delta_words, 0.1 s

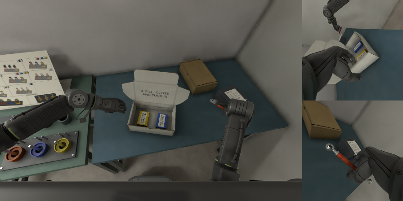R 368 578 326, 2 100 6, 67 -5 74, 2, tips 16 28 90, 16 48 91, 5 38 53, -9 36 47, -18 35 43. L -163 571 317, 11 96 27, -99 10 4, 44, tips 13 -11 104, 18 -67 105, 3 -67 105, -10 -68 102, -23 -69 92. Base. Head 0 56. Camera 703, 0 83 56, 100 0 0

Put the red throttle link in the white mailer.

R left 67 down 7 near 1 ccw 9 close 2t501506498i501494498m500500500r500500500l501499501 L right 0 open 1t501500500m500500500r500500500l500500500
